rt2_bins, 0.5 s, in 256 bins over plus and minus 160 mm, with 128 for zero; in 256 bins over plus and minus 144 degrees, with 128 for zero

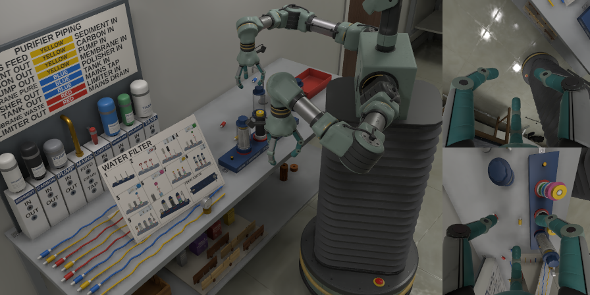R 532 -142 1042, -1 -1 -100, -40 92 -1, 74, tips 0 -45 147, 39 22 146, -39 23 147. L 346 434 1121, 1 0 -100, 64 -77 1, 69, tips 0 43 147, 37 -21 147, -37 -21 147. Base. Camera 246 1571 2017, 19 -77 -60, -98 -20 -6

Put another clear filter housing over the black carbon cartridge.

0 128 128 128 128 128 128 123 128 128 128 128 128 128 128 128 128 128 128 128 128 128 128 130 128 128 128 128 128 128 128 128 128 133 143 117
